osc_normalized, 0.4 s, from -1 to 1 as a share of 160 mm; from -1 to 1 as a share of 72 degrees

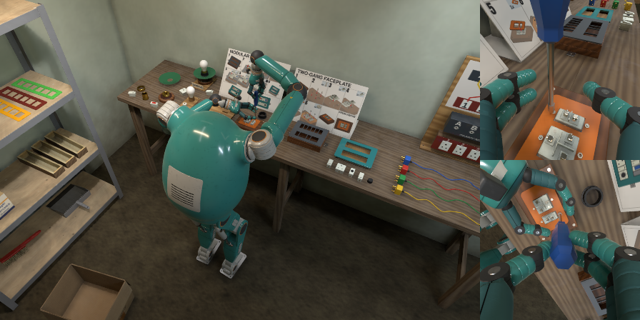R 499 27 1042, 3 1 -100, 93 -36 2, 14, tips 0 -15 145, 12 17 146, -12 15 146. L 492 31 914, 37 -87 -33, -92 -39 -1, 50, tips 0 34 145, 12 -33 147, -12 -33 147. Base. Camera -874 -666 2171, 59 34 -73, 50 -87 0

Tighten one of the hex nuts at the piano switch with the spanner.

[-0.006, -0.009, 0.001, -0.003, -0.009, 0.676, 0.99, 0.000, 0.000, 0.000, 0.000, 0.000, 0.000, 0.000, 0.000, 0.000, 0.000, 0.000, 0.000, 0.000, 0.000, 0.000, 0.20, 0.000, 0.000, 0.000, 0.000, 0.000, 0.000, 0.000, 0.000, 0.000, 0.000, 0.000, 0.000]
